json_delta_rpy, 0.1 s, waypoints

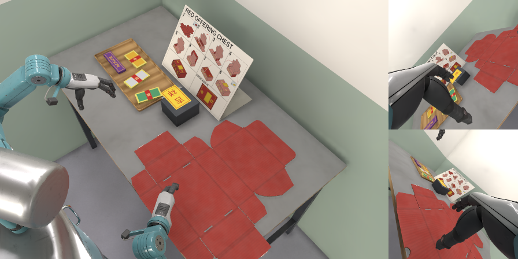R 405 -9 114, 33 24 -91, 75 53 41, 88, tips 15 -3 125, 21 97 126, 4 101 125. L 401 378 276, 10 -3 -99, -97 22 -10, 96, tips 15 9 124, 21 -103 125, 4 -104 125. Base. Camera 207 -404 1173, 35 45 -83, 78 -62 -1

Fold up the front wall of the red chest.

{"right": {"position": {"x": -2.4, "y": 0.3, "z": -4.3}, "rotation": {"roll": 0.4, "pitch": -0.2, "yaw": 0.2}, "grip": 0.84, "thumb": {"thumb_x": 0.0, "thumb_y": 3.5, "thumb_z": -0.4}, "index": {"index_x": 0.0, "index_y": -4.4, "index_z": -0.5}, "middle": {"middle_x": 0.0, "middle_y": -5.0, "middle_z": 0.0}}, "left": {"position": {"x": 33.2, "y": -58.8, "z": -34.7}, "rotation": {"roll": -1.6, "pitch": -5.5, "yaw": -11.1}, "thumb": {"thumb_x": 0.0, "thumb_y": -0.5, "thumb_z": 0.9}, "index": {"index_x": 0.0, "index_y": 0.7, "index_z": 0.8}, "middle": {"middle_x": 0.0, "middle_y": 2.2, "middle_z": 0.0}}, "base": {"forward": 0.1, "left": 0.0, "turn_left": 0.0}}
